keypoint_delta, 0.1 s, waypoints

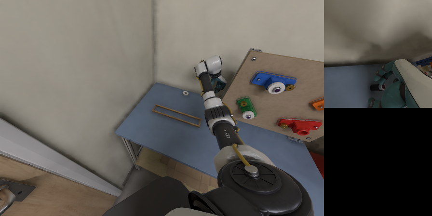R 373 448 602, -2 99 -16, 91 8 40, 38, tips 15 21 125, 24 73 126, 6 73 126, -10 40 66, -22 39 60. Base. Head -30 42. Camera 1383, 3 72 69, 100 -4 0

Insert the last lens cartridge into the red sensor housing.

R517499491502502513499498496t500500500m500500500r500500500l500500500 B500500501 E505500
